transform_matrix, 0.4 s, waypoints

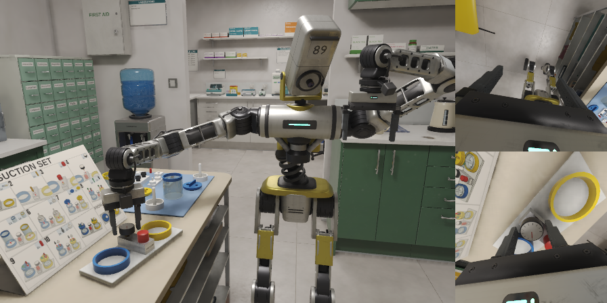R 512 -481 72, 0 0 -100, -65 76 0, 56. L 360 182 333, 0 0 -100, 0 -100 0, 110. Base. Camera 1291 -10 520, -95 -20 -25, -21 98 -1
right matrix: -0.764 -0.646 0.002 0.512 -0.646 0.764 -0.001 -0.481 -0.001 -0.002 -1.000 0.072; gripper: 0.056
left matrix: 1.000 0.000 0.000 0.360 0.000 -1.000 0.000 0.182 0.000 0.000 -1.000 0.333; gripper: 0.110
base: 0.000 0.000 0.000

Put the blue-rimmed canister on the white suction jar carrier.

right matrix: -0.746 -0.666 0.002 0.491 -0.666 0.746 -0.001 -0.479 -0.001 -0.002 -1.000 0.117
